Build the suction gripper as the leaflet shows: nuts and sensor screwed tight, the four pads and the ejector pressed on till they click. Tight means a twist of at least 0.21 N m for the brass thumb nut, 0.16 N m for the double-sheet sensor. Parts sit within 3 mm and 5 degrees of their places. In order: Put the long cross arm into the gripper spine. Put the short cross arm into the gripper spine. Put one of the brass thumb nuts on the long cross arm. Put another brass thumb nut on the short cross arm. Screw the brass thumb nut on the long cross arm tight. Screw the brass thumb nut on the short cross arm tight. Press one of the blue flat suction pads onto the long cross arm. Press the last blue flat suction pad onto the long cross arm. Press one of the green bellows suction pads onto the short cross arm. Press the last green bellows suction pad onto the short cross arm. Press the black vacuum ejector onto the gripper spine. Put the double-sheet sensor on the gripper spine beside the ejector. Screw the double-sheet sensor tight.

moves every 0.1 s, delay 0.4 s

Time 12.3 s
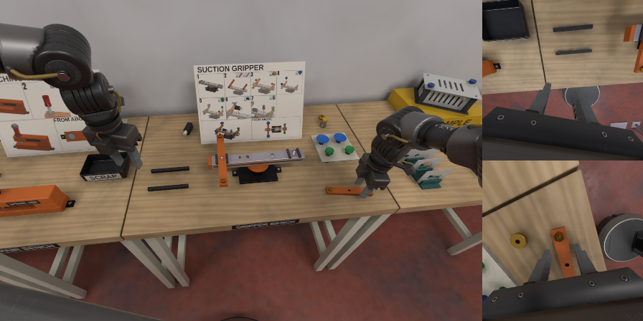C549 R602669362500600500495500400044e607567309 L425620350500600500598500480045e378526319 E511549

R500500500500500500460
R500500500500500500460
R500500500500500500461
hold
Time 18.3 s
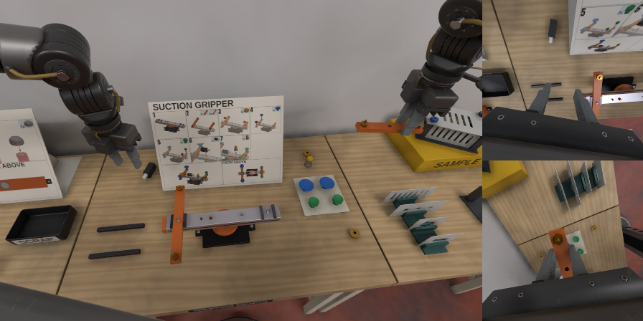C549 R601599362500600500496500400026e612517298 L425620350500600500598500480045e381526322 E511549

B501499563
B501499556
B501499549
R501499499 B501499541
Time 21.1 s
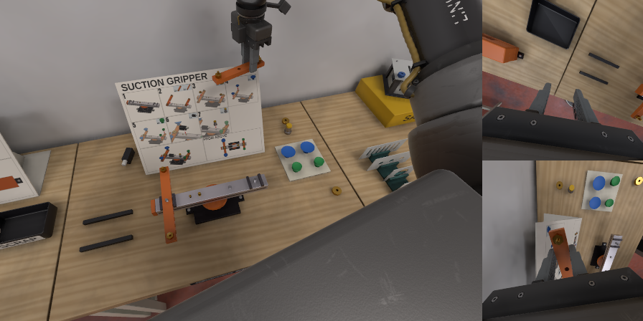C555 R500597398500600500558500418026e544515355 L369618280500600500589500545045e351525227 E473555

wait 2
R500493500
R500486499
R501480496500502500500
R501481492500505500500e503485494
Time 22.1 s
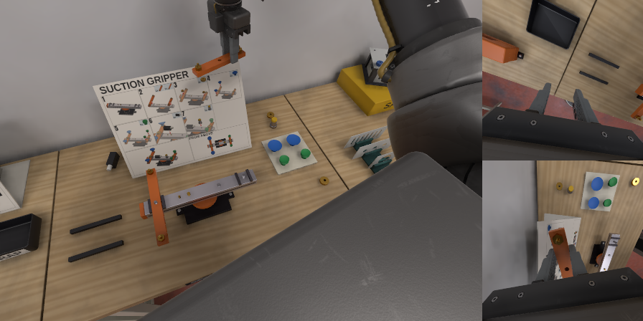C556 R492593398500600500561500421026e538512356 L366618274500600500587500549045e351524220 E470556

R509535454499536501500e524515508
R508535451499537501500e518514506
R508536449499538500500e512519507
R508536451499538500500e507523508
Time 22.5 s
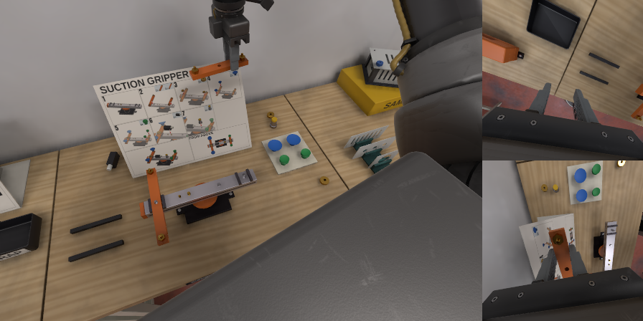C556 R494594387501600501537500407026e546511357 L366618274500600500587500549045e352524220 E470556

R508536451499538500500
R509536451499538501500
R509536451500538501500
R509536452500537500500
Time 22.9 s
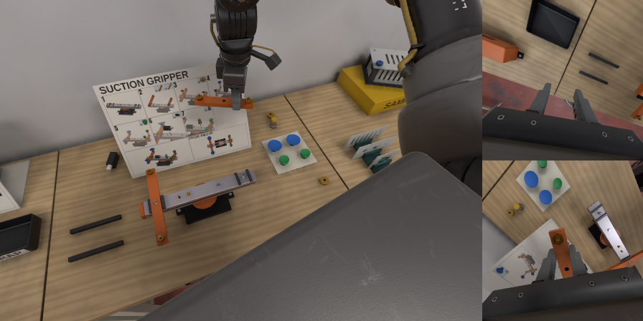C556 R497608369500600500490500400026e554518360 L366618274500600500587500549045e351524220 E470556

R507532456499534500500e479524503
R506528462499530500500
R505518474500520500500
R503510485500511500500
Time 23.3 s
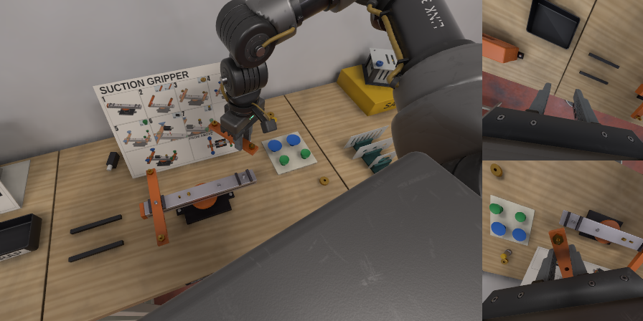C556 R501626346500600500433500426026e553530364 L366618274500600500587500549045e351524220 E470556

R502505493500506500500
R501503497500503500500
R500501499
R500500499500501500500
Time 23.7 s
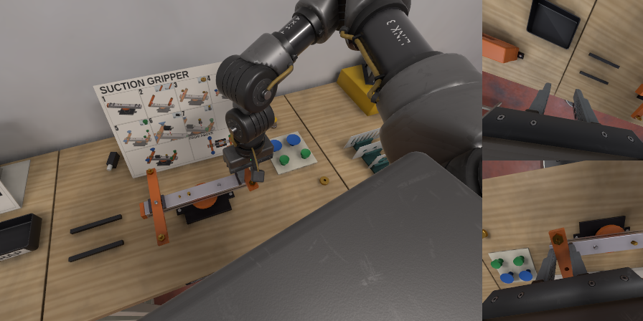C556 R504638330500600500408500460026e545539365 L367618274500600500587500549045e352524220 E470556

hold
R500499500
hold
hold
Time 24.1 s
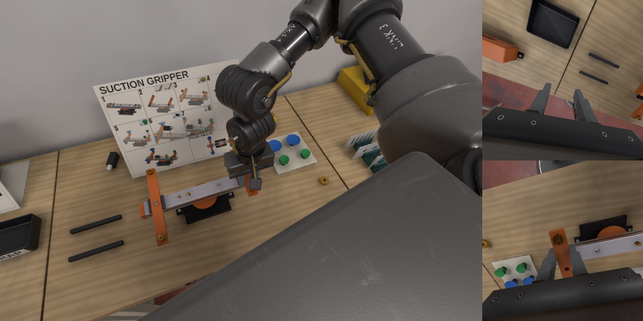C556 R504640328500600500406500466026e543541365 L366618274500600500587500549045e351524220 E470556

hold
R500501500
R500503500
R501505500
R501505500
R501505500
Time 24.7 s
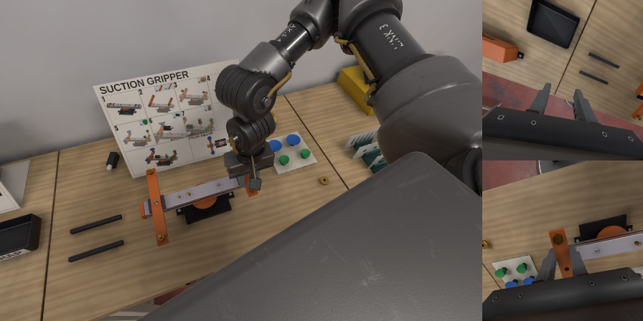C556 R504640328500600500406500466026e543541365 L366618274500600500587500549045e351524220 E470556

R500505500
R500505500
R500505500
R500505500
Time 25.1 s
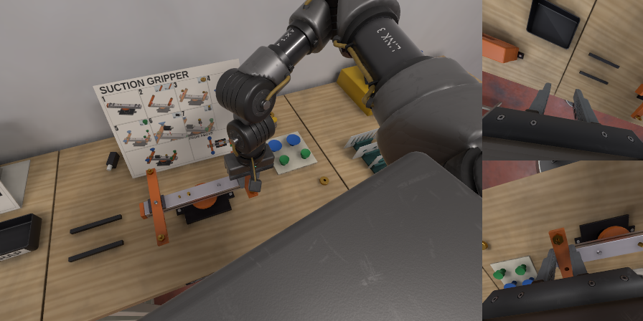C556 R505641328500600500406500466026e543543365 L366618274500600500587500549045e351524220 E470556

R500505500
R500505500
R500505500
R500505499
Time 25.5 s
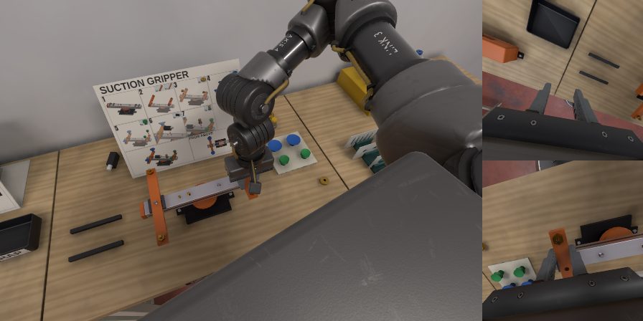C556 R505644328500600500406500466026e543545365 L366618274500600500587500549045e351524220 E470556

hold
R500501500
hold
hold
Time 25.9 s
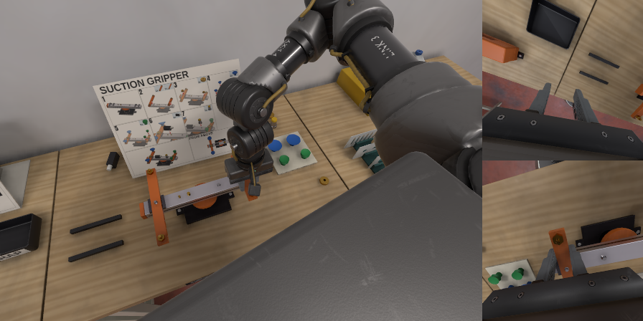C556 R505647328500600500406500466026e543548365 L366618274500600500587500549045e351524220 E470556

R500501500500500500519
hold
hold
hold
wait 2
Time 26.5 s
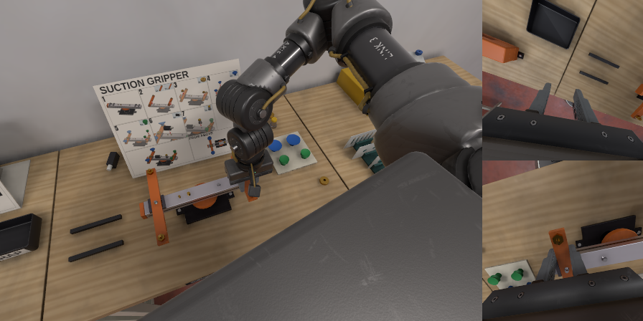C556 R505647328500600500406500466028e542548365 L366618274500600500587500549045e351524220 E470556

R500496500
R500491500
R501484500
R501477500
R506476501500498500500
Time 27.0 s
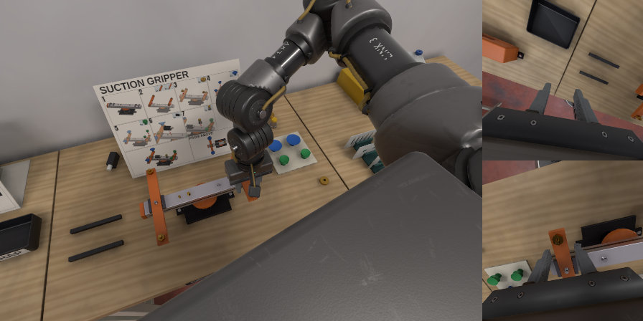C556 R505647328500600500406500466045e542549365 L366618274500600500587500549045e351524220 E470556

R515484503500493500500e518484500
R526493507500488500500e531492501
R539501510500483500500e545501500
R548508513500478500500
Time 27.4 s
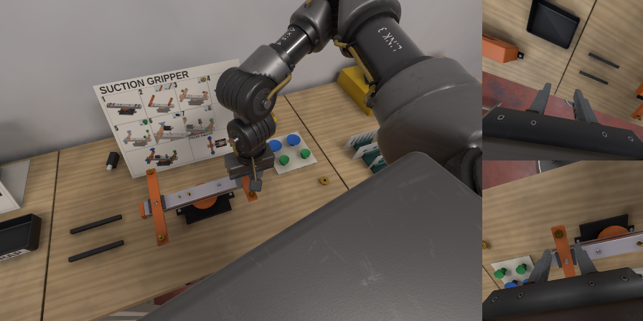C556 R505639328500600500406500466045e543543365 L366618274500600500587500549045e351524220 E470556

R553515514500476500500
R555520514500476500500
R554521513500475500500
R554521513501475500500
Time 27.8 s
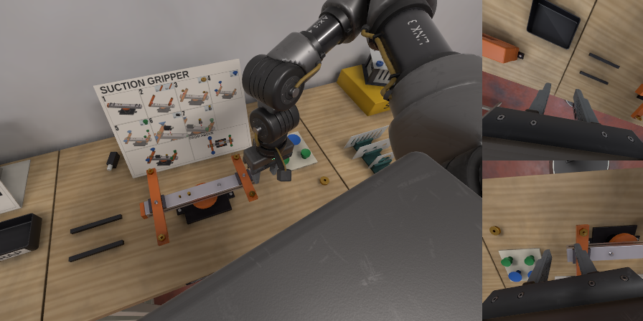C556 R518637331500600500415500447045e557539365 L367618274500600500587500549045e352524220 E470556

R554521514501474500500
R551520513501476500500
R547518511500478499500
R536514509500483499500
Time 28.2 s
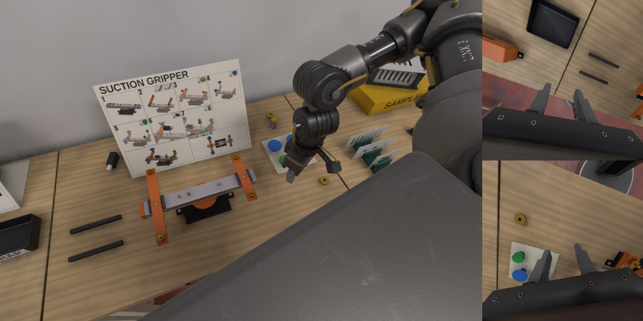C556 R538645337500600499436499423045e588548359 L366618274500600500587500549045e351524220 E470556

R522509506501489500500
R511504503501494500500
R506502501500497500500
R502501501
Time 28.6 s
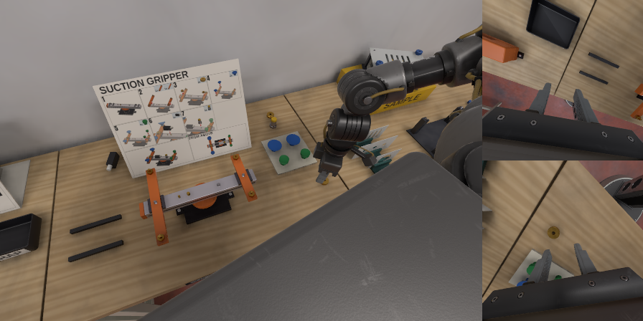C556 R563654343500600500470500404045e613553345 L366617274500600500587500549045e351524220 E470556

hold
hold
hold
hold
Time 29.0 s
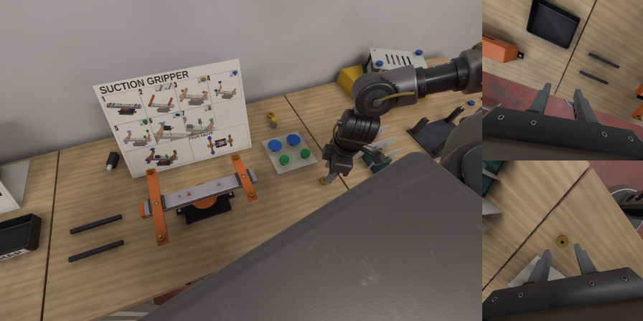C556 R568656344500600500478500402045e620554339 L366618274500600500587500549045e351524220 E470556

hold
R501506500
R501513500500499500500
R501520500
R501524499e495513503
R501522499
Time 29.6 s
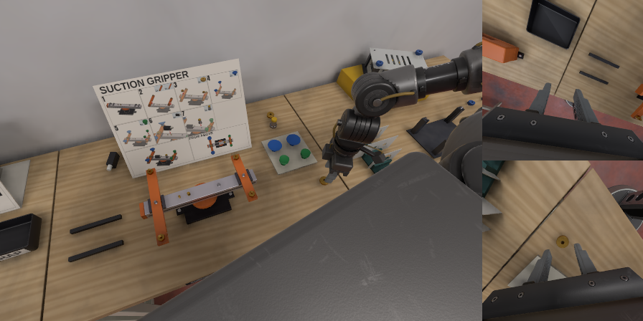C556 R568656344500600500478500402045e620554339 L366618274500600500587500549045e351524220 E470556

R500516500
R499508500
hold
hold
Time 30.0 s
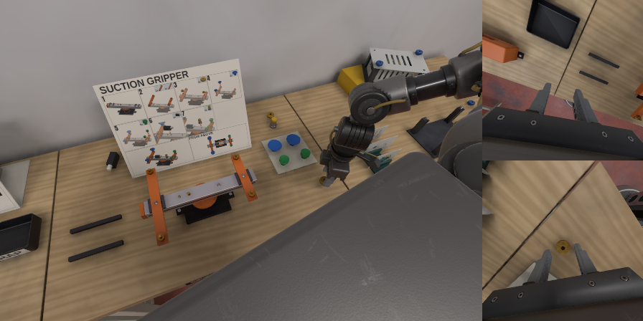C556 R568664344500600500479500402045e617558341 L366618274500600500587500549045e351524220 E470556

R500499500500500500460
R500500500500500500460
R500500500500500500460
R500500500500500500472
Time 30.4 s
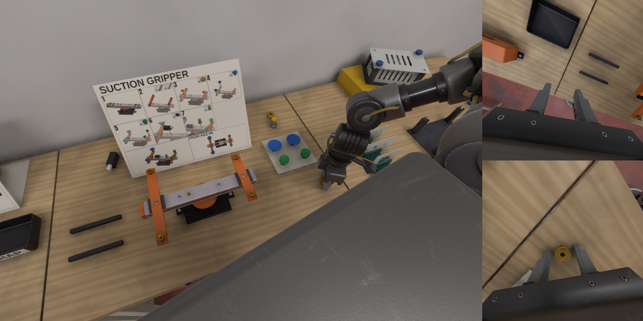C556 R568668344500600500479500402045e616560342 L366617274500600500587500549045e351524220 E470556

hold
hold
R500492500
R499483500
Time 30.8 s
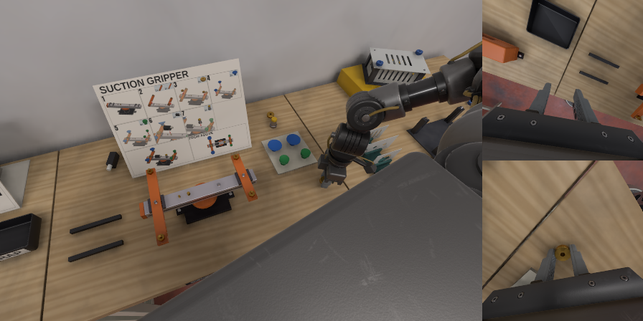C556 R568668344500600500479500402028e616560342 L366617274500600500587500549045e351524220 E470556

R494475498500497500500
R484469496500493500500
R468472492500487499500
R453477489500481499500
R443479488500476499500
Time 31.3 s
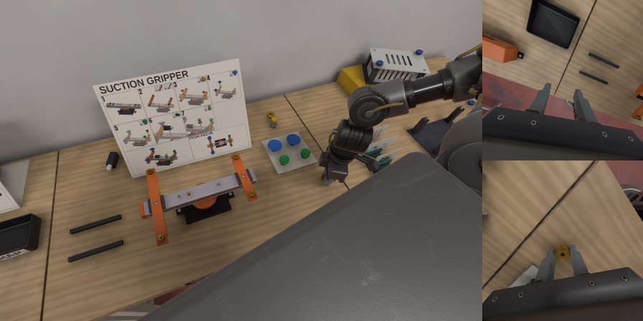C556 R568665344500600500479500402028e618558340 L366617274500600500587500549045e351524220 E470556

R439478487499475500500e432489540
R439478485499475500500
R439478485500474500500
R440478485500474500500e418476519 Le500500499
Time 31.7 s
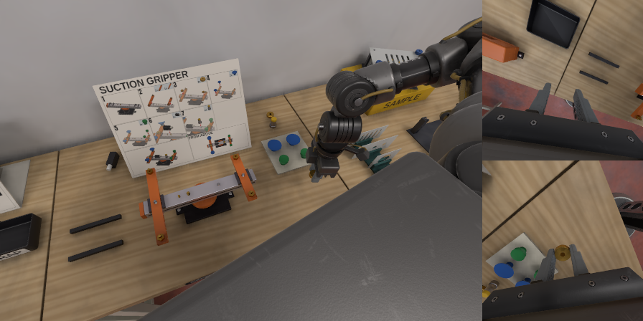C556 R552652340500600501503501400028e608556348 L366617274500600500587500549045e351524220 E470556

R439478485500474500500e418472511
R439482486500474500500e426478503
R437486485499474500500e429486496
R437492485500473500500e433492492
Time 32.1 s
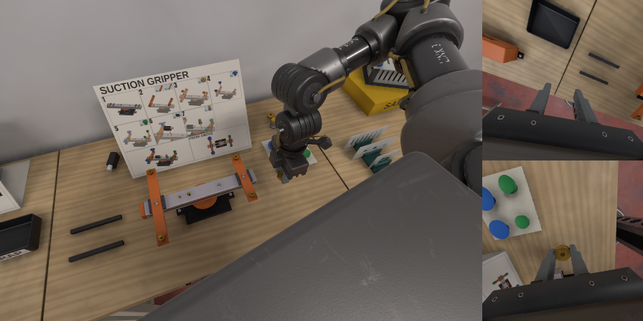C556 R526643334500600500540500409028e577552363 L366618274500600500587500549045e351524220 E470556

R437496485500473501500e437496487
R437498485500473501500
R436499485500473501500
R435500485500473501500
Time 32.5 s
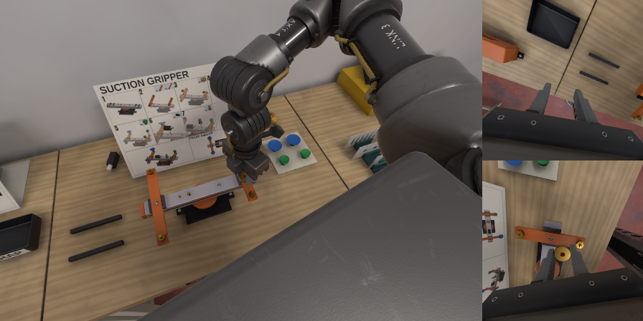C556 R499636328501600500573500431028e543542365 L366618274500600500587500549045e352524220 E470556

R436499486500473500500
R440499487500475500500
R448499488500478501500
R465499492500485501500
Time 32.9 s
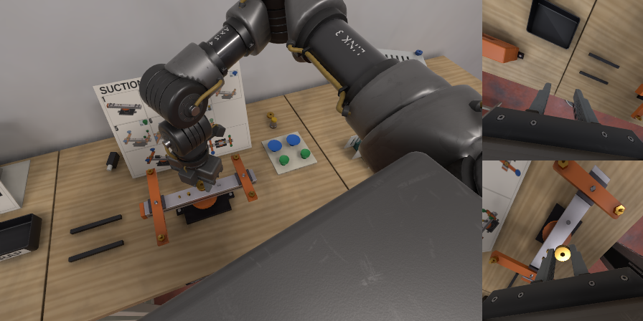C556 R471635321500600500594500466028e516541358 L366618274500600500587500549045e351524220 E470556

R481499496501492501500
R492499499501496501500
R496500500500498501500
hold
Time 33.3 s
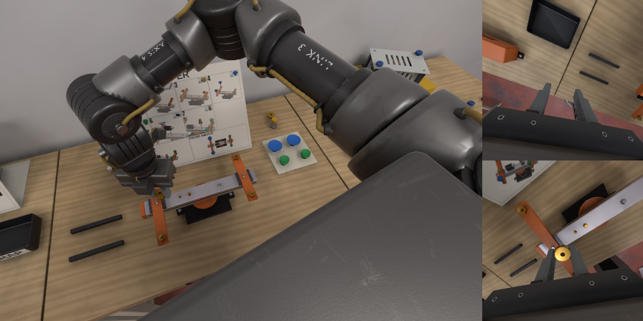C556 R447635315501600499600499501028e496541345 L367618274500600500587500549045e352524220 E470556

R499500500
R500500500500500500500
hold
hold
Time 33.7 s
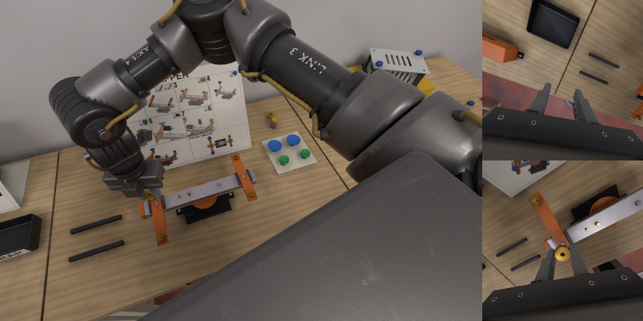C556 R443635315500600500600500507028e491540342 L366618274500600500587500549045e351524220 E470556

hold
R500499500
hold
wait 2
R501504500
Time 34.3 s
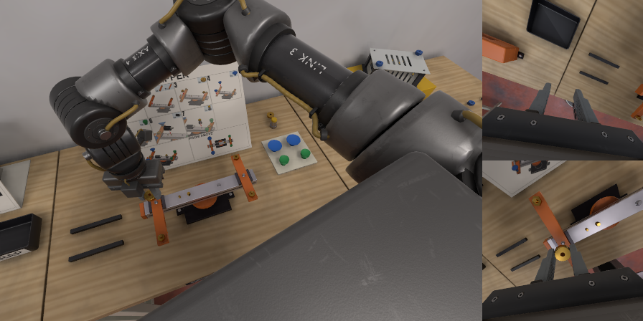C556 R443635315500600500600500507028e491541342 L366618274500600500587500549045e351524220 E470556

R501509500
R501512500
R500513501
R500511500
R500508500
R501505500
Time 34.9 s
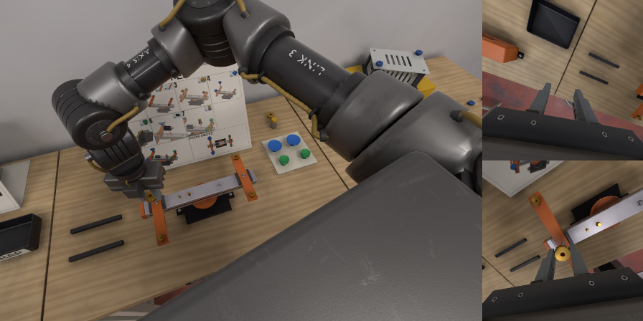C556 R443637315500600500600500507028e491542342 L366618274500600500587500549045e351524220 E470556

R501505500
hold
hold
R500501500500500500515
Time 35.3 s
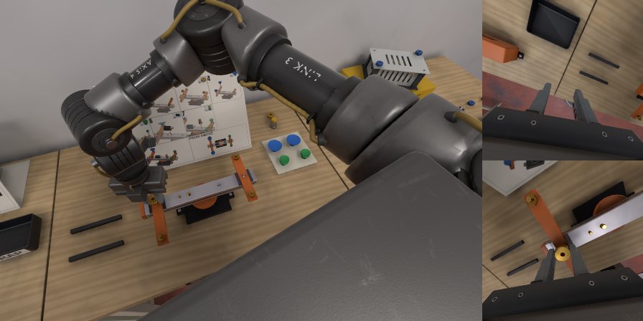C556 R443641315500600500600500507028e491545341 L366618274500600500587500549045e351524220 E470556

hold
hold
hold
R500498500
